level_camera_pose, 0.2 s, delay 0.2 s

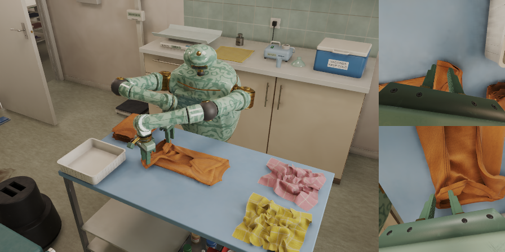R -114 939 1408, 1 100 0, -47 0 -88, 31. L -222 952 1250, -4 100 5, -61 -7 79, 28. Base. Camera 1001, -1 52 85, 100 2 0
R472735602501600500453500412031 L445738563496600505439493579028 B500500500

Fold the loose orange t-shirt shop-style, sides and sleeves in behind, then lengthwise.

R471737602501600500453500412031 L445740562
